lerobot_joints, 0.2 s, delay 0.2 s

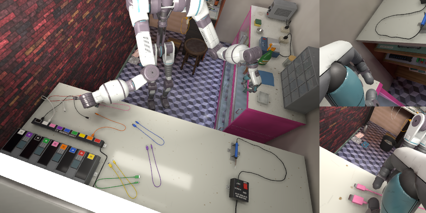R joints 60 -7 77 86 -84 -115 130, 422 -590 38, -5 -10 -99, -86 50 -1, 9, tips 24 37 133, 26 80 135, 9 54 93. L joints 24 31 10 113 21 -97 18, 621 482 201, 0 1 -100, -94 -34 -1, 2, tips 24 -42 133, 27 -75 135, 9 -54 93. Torso joints 568. Base. Camera 1141 -333 1102, -48 15 -86, 23 97 5
{"right_j1.pos": 60.1, "right_j2.pos": -6.7, "right_j3.pos": 77.1, "right_j4.pos": 86.0, "right_j5.pos": -84.4, "right_j6.pos": -115.1, "right_j7.pos": 130.2, "right_grip.pos": 8, "right_thumb_x.pos": 23.8, "right_thumb_y.pos": 37.1, "right_thumb_z.pos": 132.9, "right_index_x.pos": 26.4, "right_index_y.pos": 79.7, "right_index_z.pos": 134.8, "right_middle_x.pos": 8.7, "right_middle_y.pos": 54.2, "right_middle_z.pos": 92.9, "left_j1.pos": 23.7, "left_j2.pos": 31.4, "left_j3.pos": 10.5, "left_j4.pos": 113.0, "left_j5.pos": 20.5, "left_j6.pos": -96.8, "left_j7.pos": 17.9, "left_grip.pos": 2, "left_thumb_x.pos": 23.9, "left_thumb_y.pos": -41.7, "left_thumb_z.pos": 132.9, "left_index_x.pos": 26.9, "left_index_y.pos": -74.9, "left_index_z.pos": 135.5, "left_middle_x.pos": 9.0, "left_middle_y.pos": -54.0, "left_middle_z.pos": 92.8, "t1.pos": 567.7, "forward.pos": 0.0, "left.pos": 0.0, "turn_left.pos": 0.0}

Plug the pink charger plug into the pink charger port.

{"right_j1.pos": 59.2, "right_j2.pos": -5.1, "right_j3.pos": 78.2, "right_j4.pos": 83.1, "right_j5.pos": -82.6, "right_j6.pos": -113.6, "right_j7.pos": 131.8, "right_grip.pos": 8, "right_thumb_x.pos": 23.7, "right_thumb_y.pos": 37.2, "right_thumb_z.pos": 132.9, "right_index_x.pos": 26.4, "right_index_y.pos": 79.4, "right_index_z.pos": 134.6, "right_middle_x.pos": 8.0, "right_middle_y.pos": 54.7, "right_middle_z.pos": 92.6, "left_j1.pos": 23.7, "left_j2.pos": 31.4, "left_j3.pos": 10.5, "left_j4.pos": 112.9, "left_j5.pos": 20.5, "left_j6.pos": -96.8, "left_j7.pos": 17.9, "left_grip.pos": 2, "left_thumb_x.pos": 23.8, "left_thumb_y.pos": -41.5, "left_thumb_z.pos": 132.9, "left_index_x.pos": 26.1, "left_index_y.pos": -74.9, "left_index_z.pos": 134.8, "left_middle_x.pos": 9.0, "left_middle_y.pos": -54.0, "left_middle_z.pos": 93.4, "t1.pos": 567.7, "forward.pos": 0.0, "left.pos": 0.0, "turn_left.pos": 0.0}
